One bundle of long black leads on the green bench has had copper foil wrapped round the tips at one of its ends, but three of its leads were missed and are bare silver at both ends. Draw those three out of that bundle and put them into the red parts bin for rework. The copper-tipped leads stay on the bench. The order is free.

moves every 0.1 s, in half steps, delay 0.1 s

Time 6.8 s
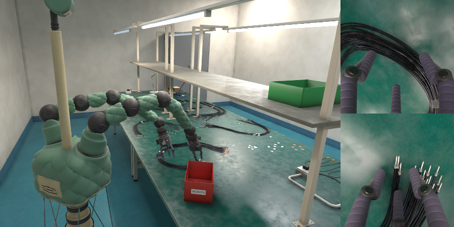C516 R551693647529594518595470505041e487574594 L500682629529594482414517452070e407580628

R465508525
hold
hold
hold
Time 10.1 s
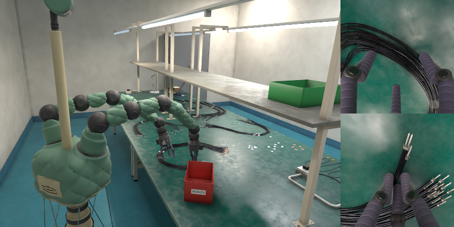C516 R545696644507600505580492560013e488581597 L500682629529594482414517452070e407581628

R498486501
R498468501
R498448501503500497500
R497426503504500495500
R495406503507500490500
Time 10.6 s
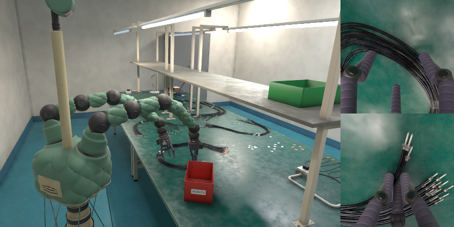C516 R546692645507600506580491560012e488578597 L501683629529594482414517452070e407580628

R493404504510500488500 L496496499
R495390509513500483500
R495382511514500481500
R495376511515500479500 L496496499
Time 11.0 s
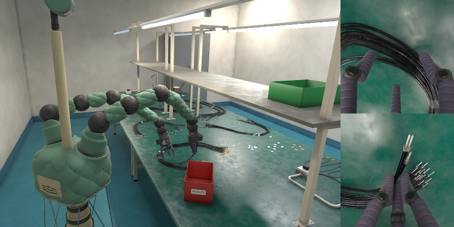C516 R545677646515598511579482559012e485565593 L500682629529594482414517452070e407580628

R495376509515500479500
R495378511517500480500
R493382510514500481500
R493398508513500483500
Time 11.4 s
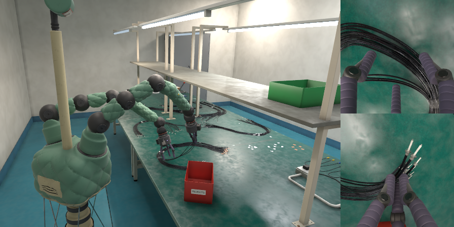C516 R545658647526595519576468556006e478550587 L500682629529594482414517452070e407580628

R494418505510500486500
R495446503
hold
hold
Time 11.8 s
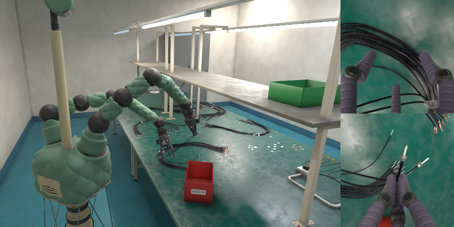C516 R544646648532592524574460555006e473541583 L500682629529594482414517452070e407580628

hold
hold
hold
L497514497
L495532494
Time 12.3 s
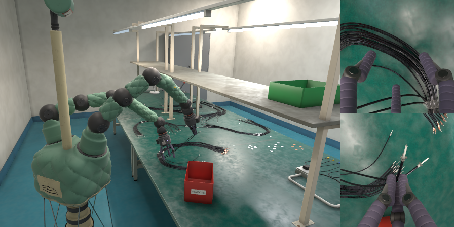C516 R544646648532591524574460554006e472540582 L500682629529594482414517452070e407580628

L495546494498500499500
L495546494
L497538497
L497536497
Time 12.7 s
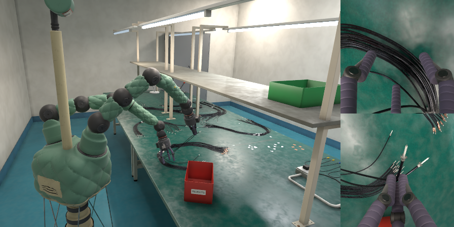C516 R544646648532591524574460554006e472540582 L500689628529594481414517452070e408585628

L497532497
L496530499
L496520499
hold
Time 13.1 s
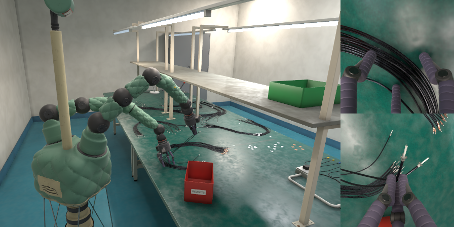C516 R544646648532591524574460554006e472540582 L500695628529594481414517452070e409590628

L497508497500500500497
L499508498500500500490
L497506497500500500490
L497506497500500500490
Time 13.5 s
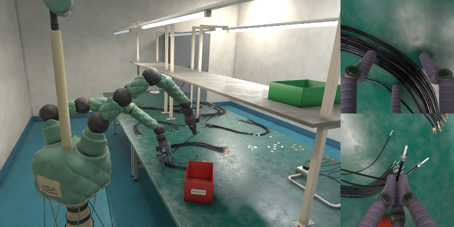C516 R544646648532591524574460554006e472540583 L500695628529594481414517452071e409590628

hold
L497506495498502499488
hold
R498496499
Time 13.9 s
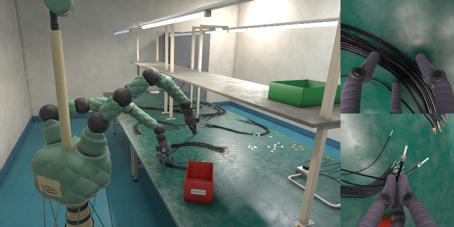C516 R544646648532591524574460554006e472540583 L500695628528594482414517451061e409590628

hold
hold
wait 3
L498496499500500500500
hold
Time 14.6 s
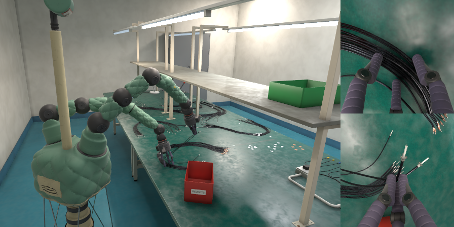C516 R544646649532591524574460554006e472540583 L500695629529594482414517452051e409590628

hold
hold
hold
L497502495499502498500
L498506493
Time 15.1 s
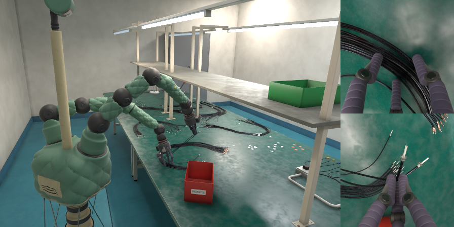C516 R544646648532591524574460554006e472540583 L500695629528594482414517451051e409590628

L498508493499502498500
hold
L498508493499500498490
L498508493499500498490
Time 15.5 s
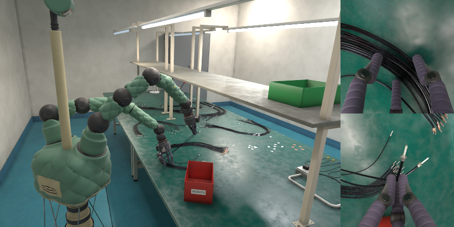C516 R544646649532591524573459554006e472540583 L500695629529594482414517452051e409590628

L498510493500500500490
L497510495500500500490
L497508495500500500491
hold
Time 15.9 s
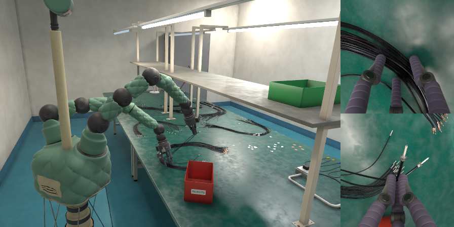C516 R544646649532591524574459554006e472540583 L500695628529594482414517452042e409590628

L497508495499500498500
hold
L499508496499500498490
L499510496499500498490
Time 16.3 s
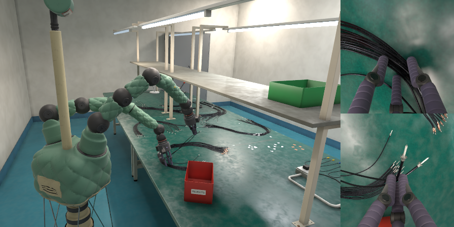C516 R544646649532591524574460554006e472540583 L500695628529594482414517452033e409590628

L500512494501500498490
L498510493500500500490
L500510494500502500476
L498510493
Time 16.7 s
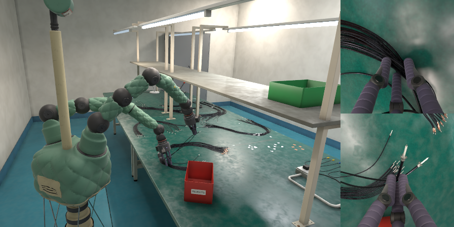C516 R544646649532591524573459554006e472540583 L500695629529594482414518452021e409590628

hold
L499510491498500499500
hold
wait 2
R509500484494492492500
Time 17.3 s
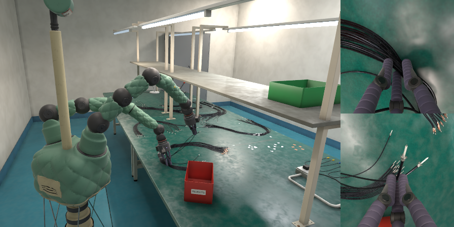C516 R544646649532591524573459554006e472540583 L500695629529594482414517452017e409590628

R518504470488484486500
R528508456481476480500
R534510450477470474500
R537510447475468472500
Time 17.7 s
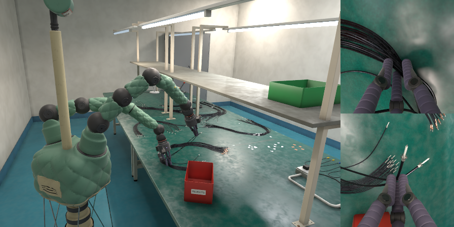C516 R547647644537590521565458563006e473540582 L500695629529594482414517452017e409590628

R538512445473468471500
R541510439473468471500
R547508435471470470500
R557502423470472468500
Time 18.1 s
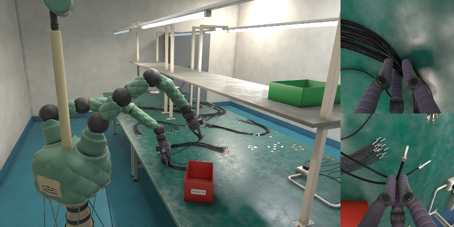C516 R554649635547587516546460579006e474541580 L500695629529594482414518452017e409590628

R569498412470474468500
R580492401469480470500
R587486393469486470500
R591480386473492473500
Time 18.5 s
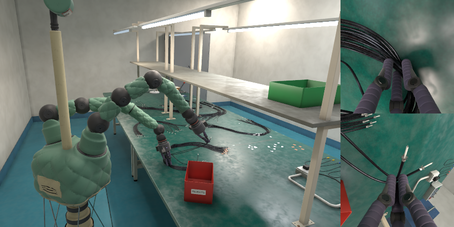C516 R565650621559580510529468590006e475543576 L500695629529594482414518452016e409590628

R589474381474498475500
R583466377479502479500
R574460372482508484500
R563452369489512488500
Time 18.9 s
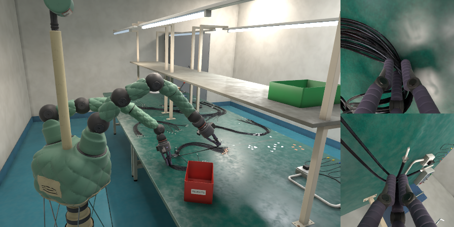C516 R579647603569573501524477594006e477546570 L501695628530594482414518452014e409590628

R553442366494516492500
R541436364499520496500
R531434363504524501500
R521436362507528504500
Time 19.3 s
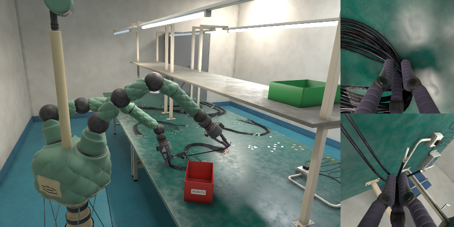C516 R587639582571570493531479593006e477544563 L501695628530594482414518452014e409590628

R515442362508530507500
R505456359512532508500
R497470357516536509500
R489490359519540512500
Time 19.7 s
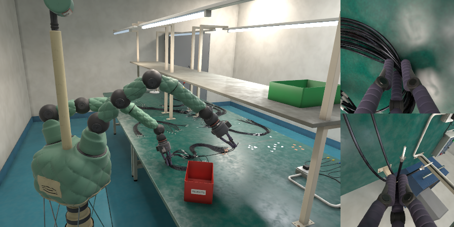C516 R590631560566574485547475585005e475540556 L501695628530593481414518452014e409590628

R481506363521542513500
R472524372523542515500
R466536379523542513500
R463548388525542514500
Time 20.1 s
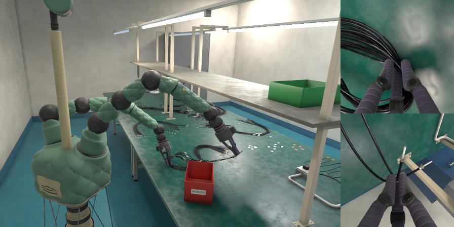C516 R587632538557580481566470569005e475540549 L501695628530593481414518452014e409590628

R462556397525542514500
R463566407525542514500
R466578419523542513500
R470588432523542513500
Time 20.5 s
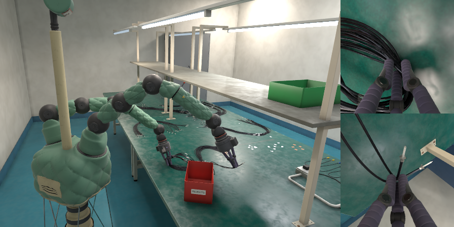C516 R582642522545587480582468547005e477544543 L501695628530593481414518452014e409590628

R473598444523542513500
R476604455521542513500
R478606462520542510500
R482594471518536510500
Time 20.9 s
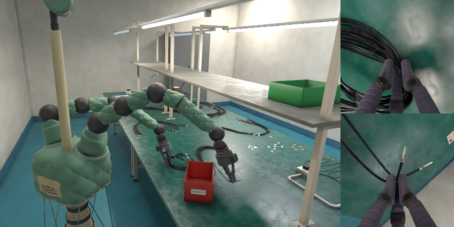C516 R578658514534592483593470523006e483554539 L501695628530593481414518452014e409590628

R486574477515528507500
R490546486509518505500
hold
hold
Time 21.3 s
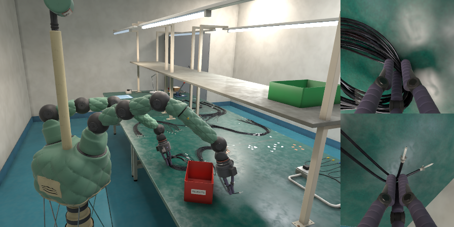C516 R576670511528595485596473506006e487563536 L501695628530593481414518452014e409590628

R497500497
hold
hold
R490476497498498499500
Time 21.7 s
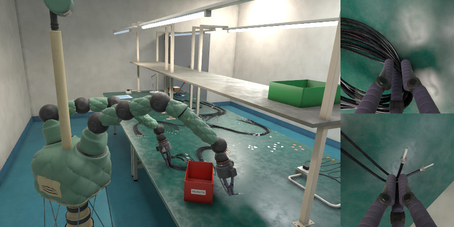C516 R576671510527595485596473505006e487564536 L501695628530593481414518452014e409590628

R482452497496496499500
R470420497494494498500
R457398497494492498500
R438386498494492498500
